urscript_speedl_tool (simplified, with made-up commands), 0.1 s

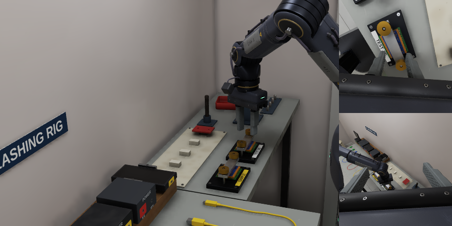R 368 36 1520, -82 41 -41, -45 -1 89, 110. L 198 549 1323, 0 100 0, -63 0 77, 41. Camera 619, -2 35 94, 100 5 0

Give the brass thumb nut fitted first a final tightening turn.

right: speedl(in_tool([0.000, 0.000, 0.000, 0.00, 0.00, 0.00]), a=5)
right: rq_move(0)
left: speedl(in_tool([-0.067, 0.015, 0.001, 0.01, 0.00, -2.02]), a=5)
left: rq_move(161)
